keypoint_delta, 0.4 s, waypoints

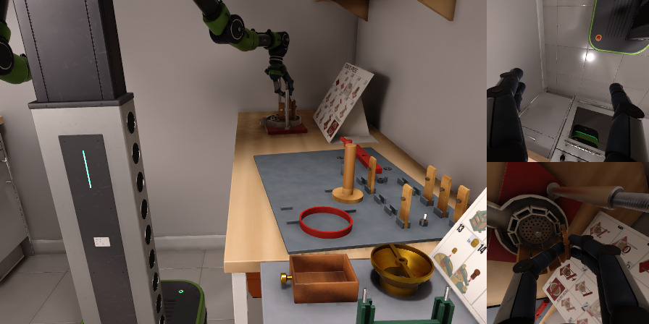R 186 311 1667, 38 92 13, 70 -37 61, 3, tips 0 -12 145, 12 9 146, -12 9 146. L -667 354 1324, 0 95 30, -2 30 -95, 126, tips 0 75 145, 12 -74 147, -12 -74 147. Base. Camera 1339, -1 36 93, 100 4 0

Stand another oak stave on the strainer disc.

R497503498503499502497502497t500508497i500493497m500491496 L500500501i500500500m500500500 B500500500
